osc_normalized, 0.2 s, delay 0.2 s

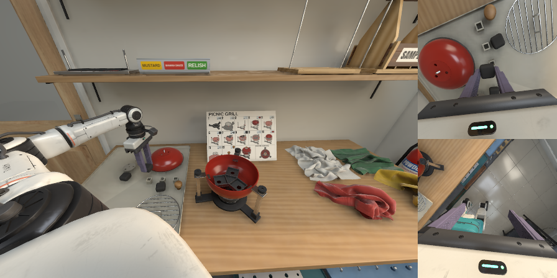R 336 -162 1258, 0 0 -100, 0 -100 0, 128. L 230 651 946, 1 0 -100, -75 -66 0, 42. Base. Head 50 30. Camera 128 69 1387, 56 66 -50, 77 -64 0

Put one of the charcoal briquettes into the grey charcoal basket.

[0.000, 0.000, 0.000, 0.000, 0.000, 0.000, -1.00, 0.185, -0.205, 0.106, 0.004, 0.006, -0.039, 0.41, 0.000, 0.000, 0.000, 0.000, 0.000]
